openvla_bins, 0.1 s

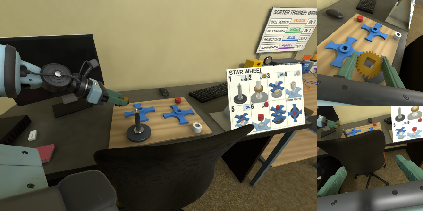R 267 133 76, -27 -8 96, 95 -16 25, 110. L -148 -26 510, 71 25 66, 51 47 -73, 54. Base. Head 44 32. Camera 429, 0 -85 -53

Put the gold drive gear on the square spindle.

128 128 128 128 128 128 255 125 131 125 128 128 128 102 128 128 128 128 128
